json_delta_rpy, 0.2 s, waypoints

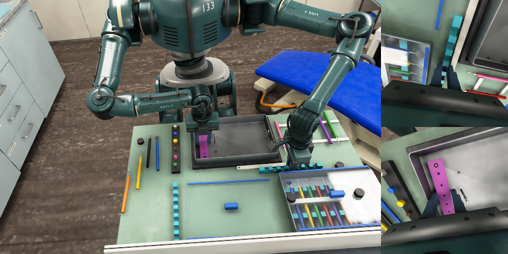R 316 14 875, 0 -1 -100, 0 100 -1, 32. L 455 292 875, 0 1 -100, -100 0 0, 13. Base. Camera 979 5 1647, -69 -3 -72, 4 100 -8

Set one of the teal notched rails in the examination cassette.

{"right": {"position": {"x": 0.0, "y": 0.0, "z": 15.0}}, "left": {"position": {"x": -0.8, "y": -0.6, "z": 17.0}, "rotation": {"roll": 0.0, "pitch": -0.1, "yaw": 0.0}, "grip": 0.00}, "base": {"forward": -0.1, "left": 0.1, "turn_left": 0.0}}
